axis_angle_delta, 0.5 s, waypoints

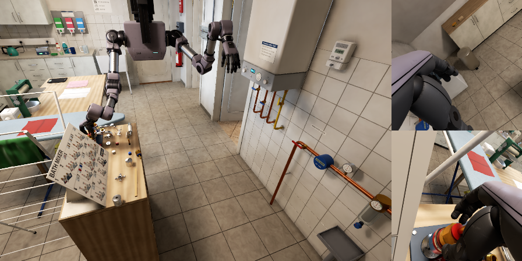R 495 -434 110, 0 1 -100, -57 -82 0, 43, tips 15 18 124, 23 75 125, 5 76 125, -11 40 66, -27 38 59. L 593 425 530, 0 0 -100, -100 0 0, 96, tips 15 12 123, 26 -105 124, 5 -106 125, -16 -106 122, -40 -102 103. Base. Camera 1602 -21 831, -80 22 -57, 25 97 3

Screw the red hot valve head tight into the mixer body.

right position: 0.0 0.3 0.0; rotation: 0.00 -0.01 1.00 54.2; thumb: 0.0 0.0 0.0; index: 0.0 0.0 0.0; middle: 0.0 0.0 0.0; ring: 0.0 0.0 0.0; little: 0.0 0.0 0.0
left position: 0.0 0.0 0.0
base: 0.0 0.0 0.0
